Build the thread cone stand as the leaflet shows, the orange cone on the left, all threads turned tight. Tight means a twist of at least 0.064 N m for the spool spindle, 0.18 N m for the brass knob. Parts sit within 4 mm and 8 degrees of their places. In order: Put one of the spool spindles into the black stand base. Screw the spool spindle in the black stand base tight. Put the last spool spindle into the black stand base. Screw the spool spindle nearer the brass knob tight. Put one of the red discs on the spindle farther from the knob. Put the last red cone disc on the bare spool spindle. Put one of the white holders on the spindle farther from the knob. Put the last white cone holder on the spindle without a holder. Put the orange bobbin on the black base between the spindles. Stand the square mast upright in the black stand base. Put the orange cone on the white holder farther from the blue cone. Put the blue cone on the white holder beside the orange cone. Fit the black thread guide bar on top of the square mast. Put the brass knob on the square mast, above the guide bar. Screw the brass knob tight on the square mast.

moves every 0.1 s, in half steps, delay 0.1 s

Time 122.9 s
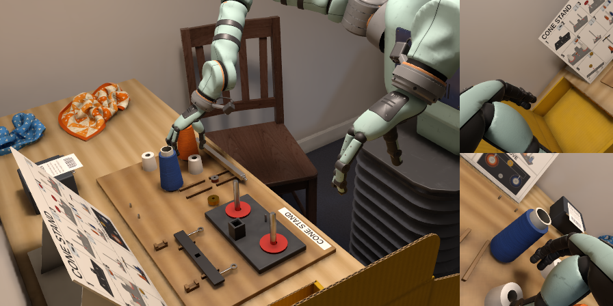C533 R464663514499600500404499472052t513507605i520571606m505572605e511575576 L541595384500600500589500547080t513510603i518411604m503410605e628573368

R515542510
R506538503t500501500i500500499m500499500
R503520501t500506500i500498500m500497500
R503504501t500501500i500499500m500499500
R503498501t500505499i500497500m500497499
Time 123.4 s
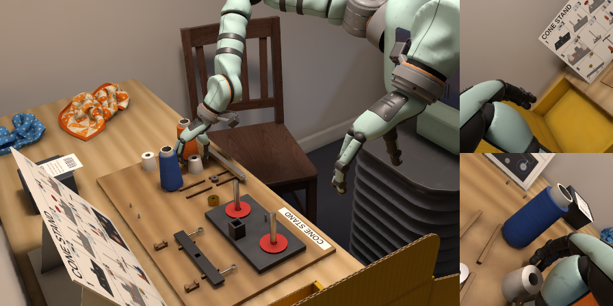C533 R466673515500600500403500474042t513513605i520568605m505567605e509580575 L541595384500600500589500547080t513510603i518411604m503410605e628573368

Rt500501500m500497500
Rt500504500i500495500m500495500
Rt500504500i500495500
Ri500495500m500495500
Rt500504500i500495500m500495500
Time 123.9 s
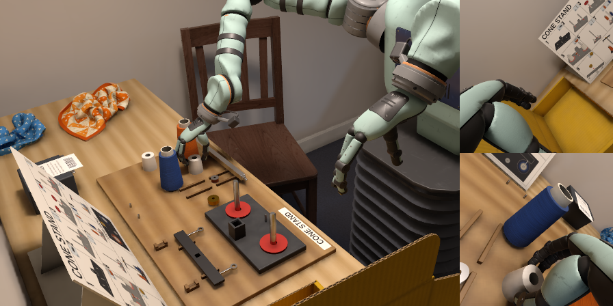C533 R467673515500600500403500474032t513517604i520562605m505562605e509581575 L541595384500600500589500547080t513510603i518411604m503410605e628573368

Rt500499500i500495500m501500500
Ri500495500m500501500
Rt500503499i500499499m500498499
Rt500509499i499499500m499495499
Rt501511498i499499499
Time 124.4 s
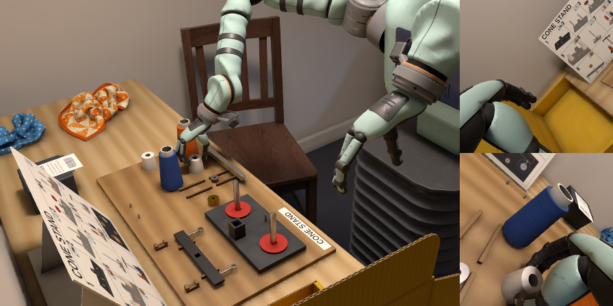C533 R467673515500600500403500474030t513516604i520559605m506560605e509581575 L541595384500600500589500547080t513510603i518411604m503410605e628573368

Rt501507499m500497500
Rt500507499i500496499m500496499
hold
Rt500507499
Rt500508499
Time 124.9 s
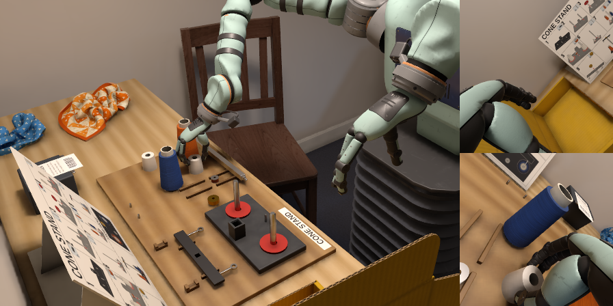C533 R467673515500600500403500474029t513518604i520559605m505559605e509581575 L541595384500600500589500547080t513510603i518411604m503410605e628573368

R503496501
R503488501
R503476501t501509498
R509464495m500495498
R517456486500496500500e504474500
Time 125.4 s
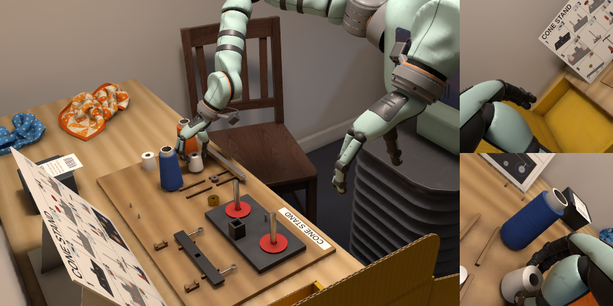C533 R467671515500600500403500474028t513518605i520559605m505559605e510579576 L541595384500600500589500547080t513510603i518411604m503410605e628573368

R540462466500492500500e500476488 Le498496501
R563470445500492500500t500509498i499496499e492486474
R572474433500490500500t500510498e488492468
R573470431500488500500e488484459
R576472431500488500500e486484448
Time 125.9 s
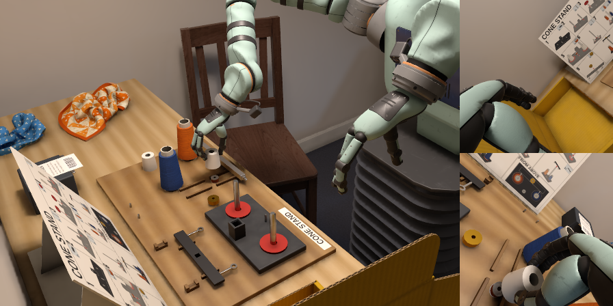C533 R479661504500600500405500468028t513518604i520559605m505559605e509574572 L541595384500600500589500547080t513510603i518411604m503410605e629573369

R575472430499488498500
R570472425499488498500
R566472421500488500500
R553472415500488500500
R542470409500488500500e499482413
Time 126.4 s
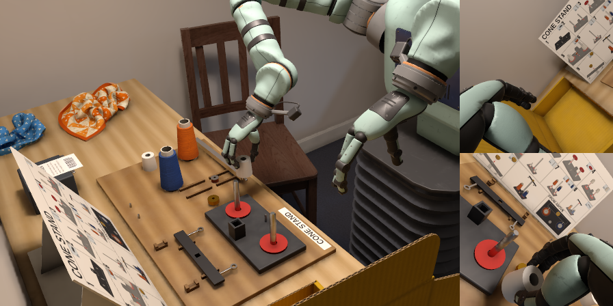C533 R498654483500600500410500457028t513518604i520559605m505559605e506570555 L541595384500600500589500547080t513510603i518411604m503410605e629573368

R533472405500488500500e505480412
R527472402497490499500
R525472403497490499500
R523470404498488501500
R521472412498488501500
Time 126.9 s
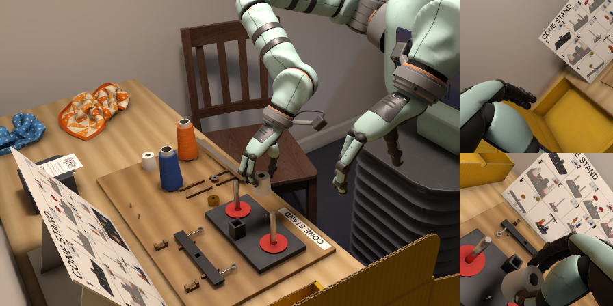C533 R508647456500600500415500448028t513518604i520559605m505559605e508566531 L541595384500600500589500547080t513510603i518411604m503410605e629573368

R519478425498490501500
R514494448498494501500
R506508471497496499500
R501508490
hold
